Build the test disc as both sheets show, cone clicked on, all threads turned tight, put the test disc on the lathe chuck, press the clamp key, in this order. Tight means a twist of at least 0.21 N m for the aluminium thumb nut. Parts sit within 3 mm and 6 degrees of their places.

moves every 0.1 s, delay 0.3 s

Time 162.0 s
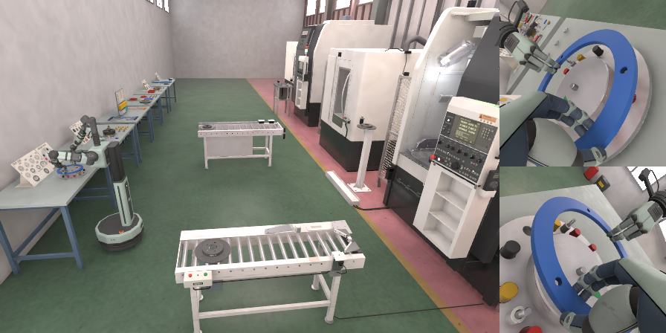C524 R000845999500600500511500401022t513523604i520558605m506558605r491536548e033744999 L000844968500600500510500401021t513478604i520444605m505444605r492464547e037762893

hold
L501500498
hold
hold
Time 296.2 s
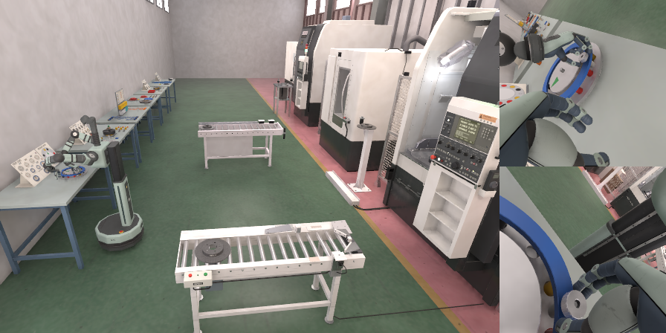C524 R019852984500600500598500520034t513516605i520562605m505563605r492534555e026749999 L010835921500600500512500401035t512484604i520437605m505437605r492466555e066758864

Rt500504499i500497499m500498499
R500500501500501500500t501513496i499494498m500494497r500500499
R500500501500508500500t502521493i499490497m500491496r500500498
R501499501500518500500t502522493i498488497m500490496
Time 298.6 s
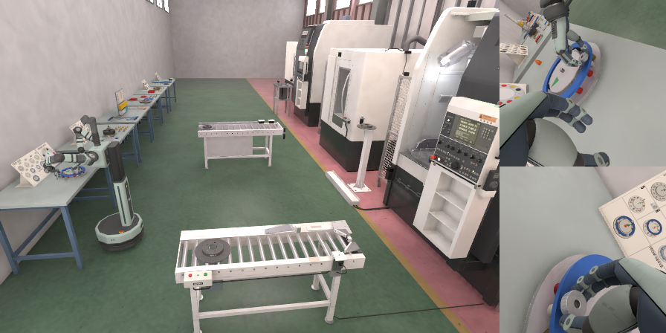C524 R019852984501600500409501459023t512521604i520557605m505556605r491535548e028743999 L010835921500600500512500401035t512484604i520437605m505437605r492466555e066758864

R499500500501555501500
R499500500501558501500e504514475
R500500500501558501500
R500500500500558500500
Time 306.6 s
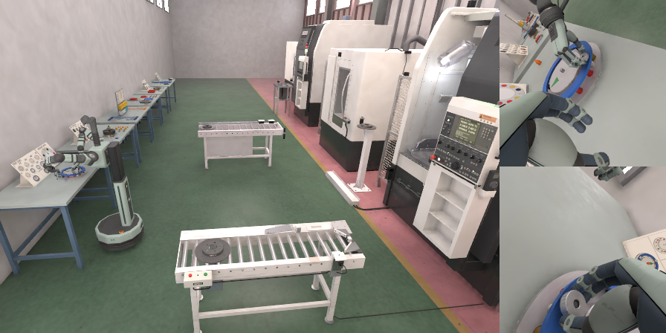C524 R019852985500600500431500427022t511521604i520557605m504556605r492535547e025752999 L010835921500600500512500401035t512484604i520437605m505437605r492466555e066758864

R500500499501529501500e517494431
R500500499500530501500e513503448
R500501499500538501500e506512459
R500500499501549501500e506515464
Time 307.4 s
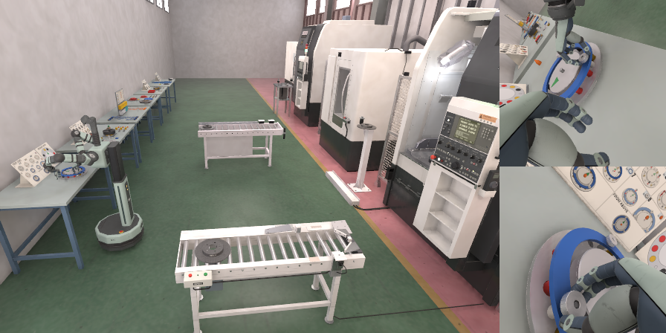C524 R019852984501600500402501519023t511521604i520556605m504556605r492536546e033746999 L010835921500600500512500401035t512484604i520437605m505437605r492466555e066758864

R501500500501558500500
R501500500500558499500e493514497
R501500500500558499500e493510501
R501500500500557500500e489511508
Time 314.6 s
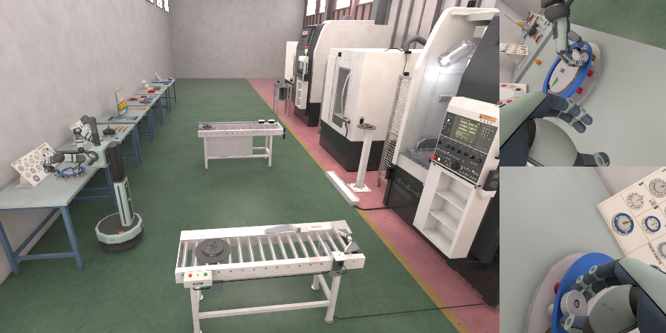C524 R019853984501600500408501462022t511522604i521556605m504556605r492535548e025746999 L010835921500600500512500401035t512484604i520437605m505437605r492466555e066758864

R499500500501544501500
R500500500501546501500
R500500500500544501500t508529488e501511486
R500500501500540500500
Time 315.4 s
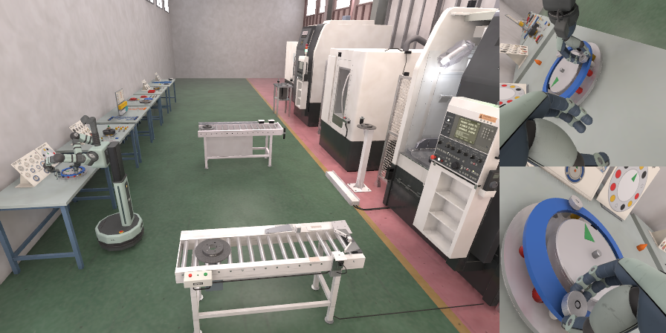C524 R019853984500600500429500570022t509522604i521556605m504557605r492536547e033749995 L010835920500600500512500401035t512484604i520437605m505437605r492466555e066758864

R501500501500516500500
R501500501500512500500e500502498
R501499501500508499500t513529488i496486495
R501499501500503499500
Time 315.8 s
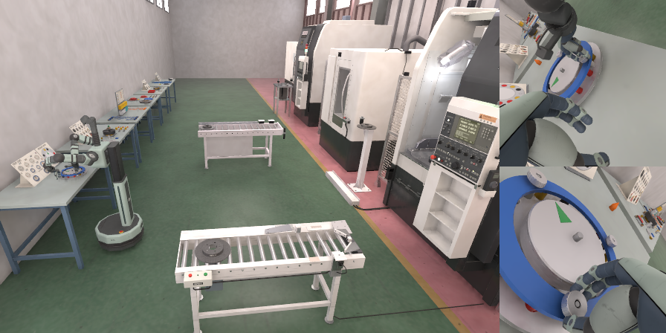C524 R019853984499600500460500592021t508523604i522556605m504557605r492536547e032753993 L010835921500600500512500401035t512484604i520437605m505437605r492466555e066758864

R501500501500496500500t514528488i496485495m500486494
R501500501500490500500
R501499501500486500500e499500502
R500499501500488500500
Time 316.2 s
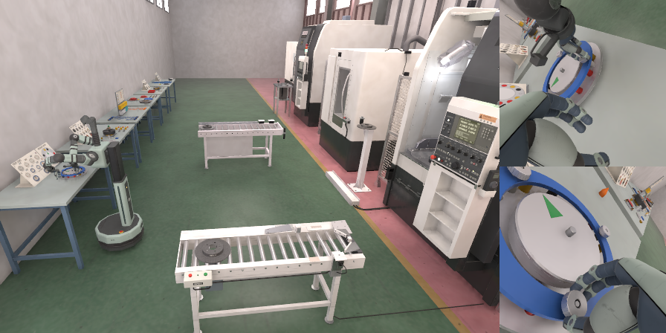C524 R019853984500600500471500596021t508523604i521556605m504557605r492536547e032753993 L010835921500600500512500401035t512484604i520437605m505437605r492466555e066758864

R499500501500494500500
R499500500
Rm500488495
hold
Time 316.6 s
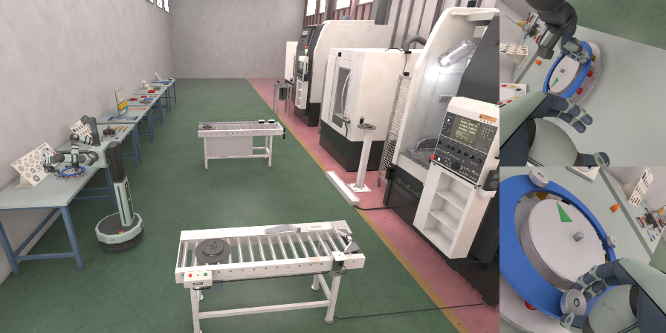C524 R020853984500600501454500589021t512522604i521557605m504556605r492536547e032752994 L010835921500600500512500401035t512484604i520437605m505437605r492466555e066758864

Rt506517495i498491498m500493498
Rt501502500i500499500m500499500
Rt500499500i500501500m501500500
Rm500501500
Rt501500500i500501500
Rt501500500i500501500m500501500
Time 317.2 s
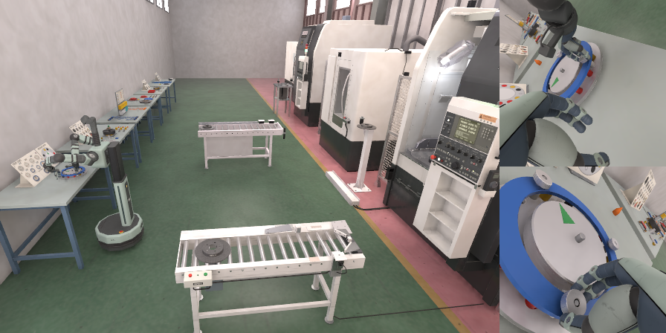C524 R020853984500600501453499588023t512522604i521558605m504556605r492536547e032752993 L010835921500600500512500401035t512484604i520437605m505437605r492466555e066758864

R501498501t501496499i500504500m500504499
R501492501t501494499i500506500m501506499r500499504e504492501
R500483503499498500500t501495500i499504500m501506500e508483505
R498473506499494500500t500498501i499501500m501502501r500499504e513473510
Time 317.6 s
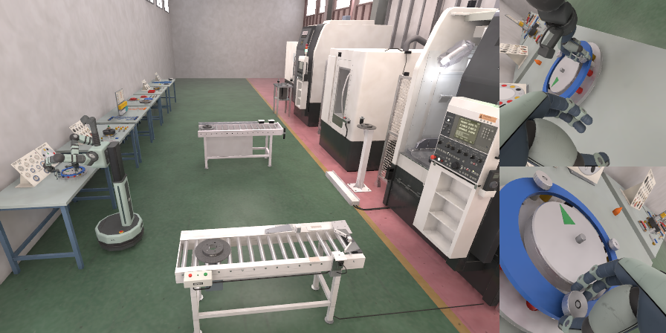C524 R019853984500600501453499588027t512519605i521559605m504558606r492536547e032752993 L010835921500600500512500401035t512484604i520437605m505437605r492466555e066758864

R490472517500490500500r500499505e511471520
R476479533500486500500e501477533
R464489545500483500500t500501500e492485545
R459495552500483500500r500500502
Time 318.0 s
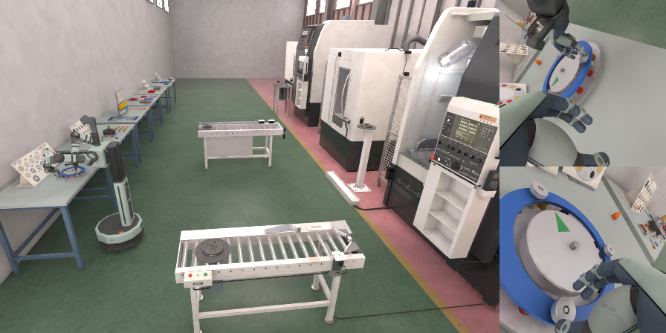C524 R018846985500600500450500586037t513514604i520564605m505564605r492535551e036745996 L010835920500600500512500401035t512484604i520437605m505437605r492466555e066758864

R458499554500483500500
R459499554500483500500
R459499554500483501500
R459499553500482501500
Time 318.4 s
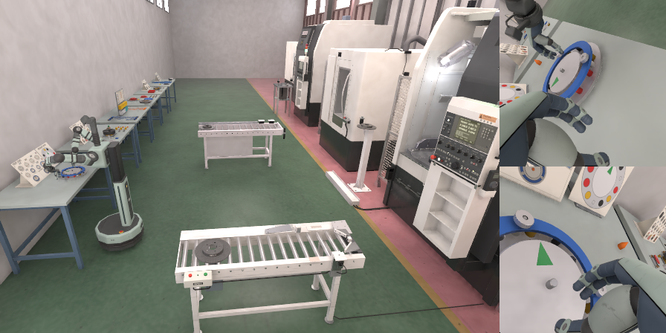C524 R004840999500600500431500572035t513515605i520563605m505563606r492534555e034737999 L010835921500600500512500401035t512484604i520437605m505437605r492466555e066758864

R458499554500482500500
R458499554500483500500
R458499554500483501500
R458499553500482501500
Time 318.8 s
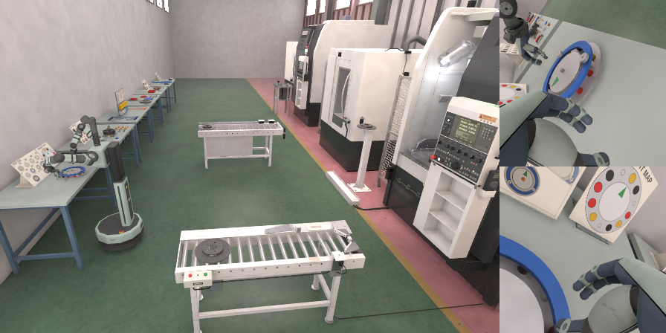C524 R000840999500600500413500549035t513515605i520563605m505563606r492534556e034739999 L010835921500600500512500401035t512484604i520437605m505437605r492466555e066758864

R458499553500482500500
R458499553500482500500
R461500549500482501500
R467502542500483501500
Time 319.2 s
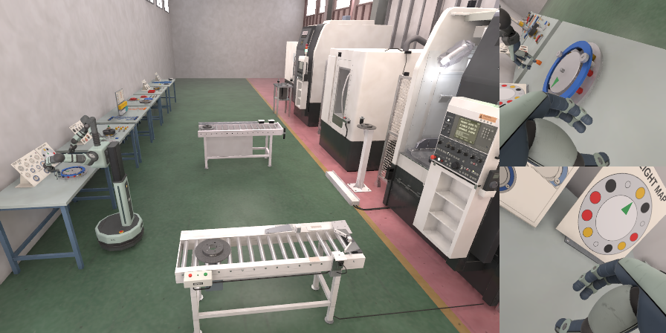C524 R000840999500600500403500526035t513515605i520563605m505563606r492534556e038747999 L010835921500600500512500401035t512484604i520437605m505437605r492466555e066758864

R476505531500484501500
R487510517500487501500
R495511507500491501500
hold
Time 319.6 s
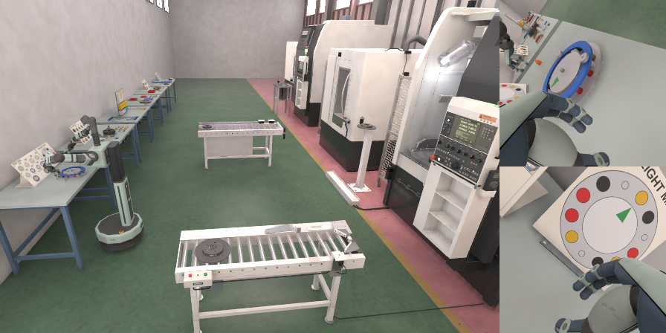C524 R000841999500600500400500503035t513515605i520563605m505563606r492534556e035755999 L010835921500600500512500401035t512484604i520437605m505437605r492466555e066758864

hold
hold
R501499500500500500500
hold
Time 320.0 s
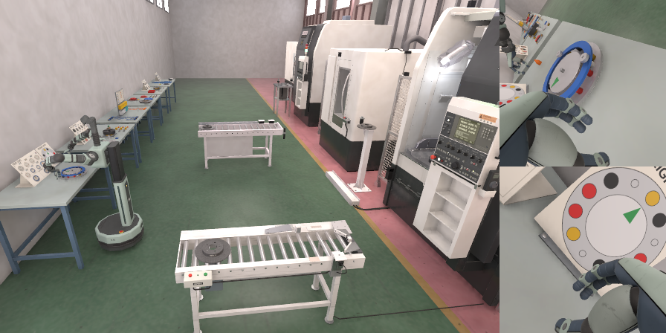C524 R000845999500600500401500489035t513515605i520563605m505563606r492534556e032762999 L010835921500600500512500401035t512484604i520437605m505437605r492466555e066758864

hold
hold
R502499499
R502498497
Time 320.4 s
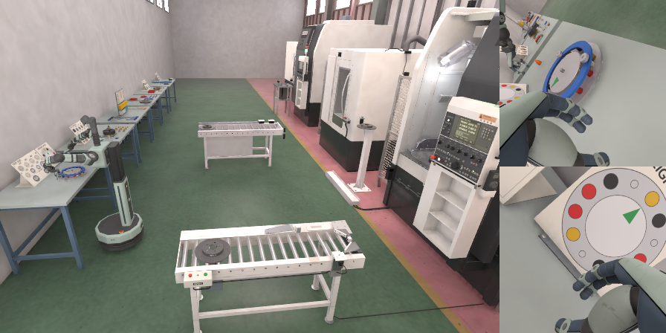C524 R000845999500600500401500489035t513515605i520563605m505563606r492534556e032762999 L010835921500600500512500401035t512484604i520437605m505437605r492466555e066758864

hold
hold
hold
B500498500
B497490500
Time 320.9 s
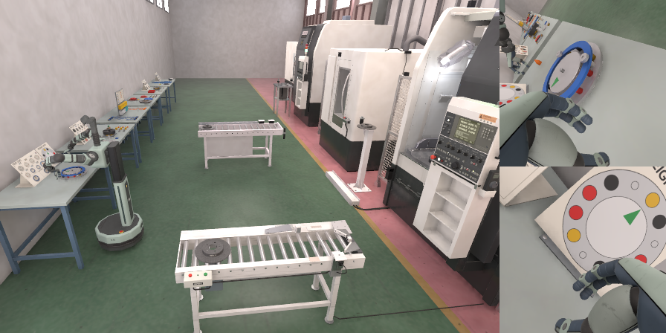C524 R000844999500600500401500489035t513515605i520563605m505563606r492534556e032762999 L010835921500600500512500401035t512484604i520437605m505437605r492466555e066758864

B493476500
B489463500
B486453499
B484449499
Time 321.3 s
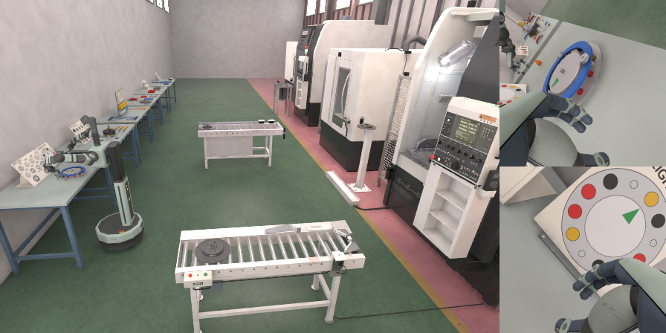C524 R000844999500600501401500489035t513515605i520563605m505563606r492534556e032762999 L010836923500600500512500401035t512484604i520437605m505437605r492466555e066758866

R501500501 L501499501500500500500 B485450499
B488457499
B491469500
B495483500
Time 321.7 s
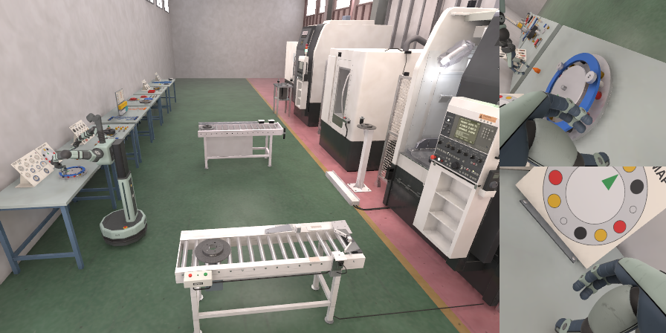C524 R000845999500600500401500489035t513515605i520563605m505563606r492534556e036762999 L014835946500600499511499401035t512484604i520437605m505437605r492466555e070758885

hold
hold
hold
hold
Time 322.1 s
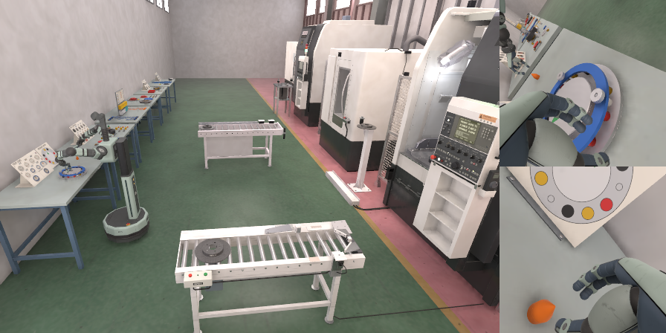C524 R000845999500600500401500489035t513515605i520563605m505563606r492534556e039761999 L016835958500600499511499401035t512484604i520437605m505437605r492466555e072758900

hold
hold
hold
hold
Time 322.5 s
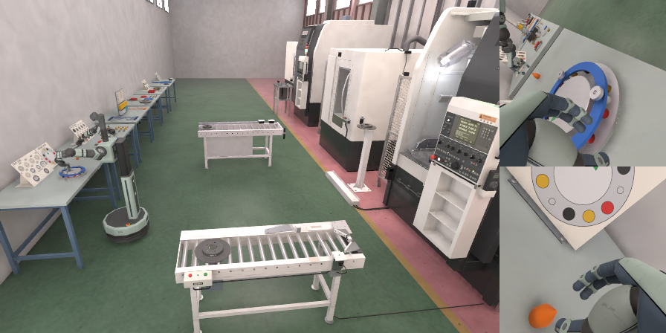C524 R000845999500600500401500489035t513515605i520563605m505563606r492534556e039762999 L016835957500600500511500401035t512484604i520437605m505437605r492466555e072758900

hold
hold
R501508500t500497500i500503500m500503500
R501518499
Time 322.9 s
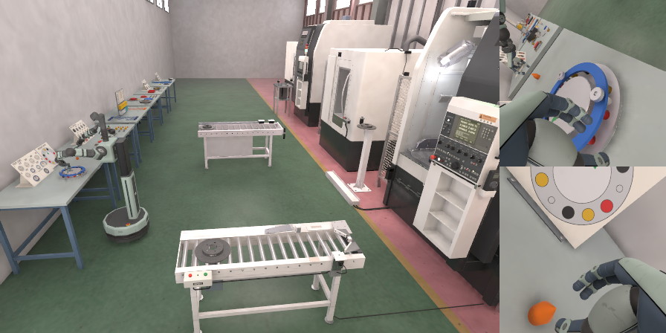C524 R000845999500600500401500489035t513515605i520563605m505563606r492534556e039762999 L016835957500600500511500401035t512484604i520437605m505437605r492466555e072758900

R500525499t500497500i500503500
R500526499
R501523499
R502518500
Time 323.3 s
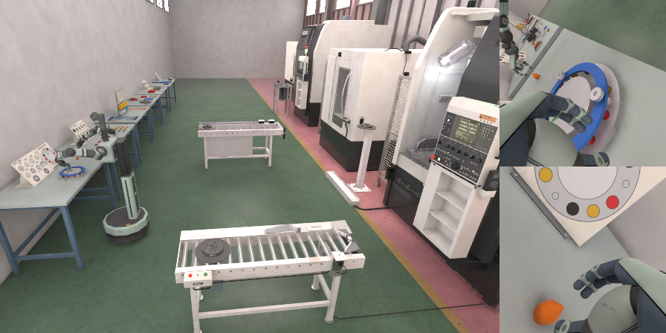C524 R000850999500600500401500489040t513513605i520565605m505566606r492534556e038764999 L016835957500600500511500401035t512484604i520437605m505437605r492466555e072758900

R502513500
R501508500
R501503499
hold
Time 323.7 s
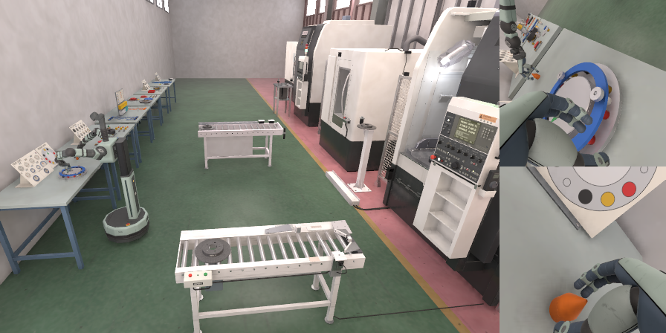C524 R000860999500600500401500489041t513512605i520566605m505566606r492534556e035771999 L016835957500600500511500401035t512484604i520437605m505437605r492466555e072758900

hold
R501499500
hold
Rt500503500i500498500m500497500
R502500500t500506500i500495500m500494500
R502501500t500509500i500491500m500491500
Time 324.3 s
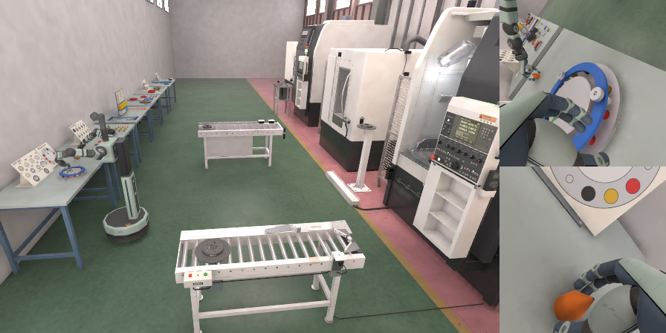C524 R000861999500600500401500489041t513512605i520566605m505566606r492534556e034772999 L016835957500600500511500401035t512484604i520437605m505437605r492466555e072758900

Rt500511500i500489500m500489500
Rt500510500m500494500
Rt500500499i500499499m500498499
Rt501510497i499496498m500495497r500500499
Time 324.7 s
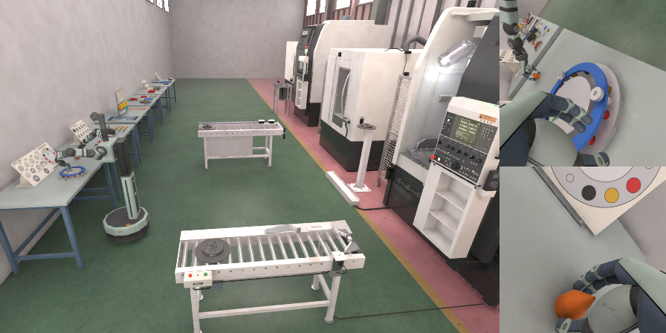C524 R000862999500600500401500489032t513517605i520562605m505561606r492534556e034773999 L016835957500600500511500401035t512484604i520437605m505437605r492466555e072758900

Rt502519494i498491497m500491496r500500497
Rt502525491i498488497m500489495
Rt502524492
Ri498487497m500488496r500500498
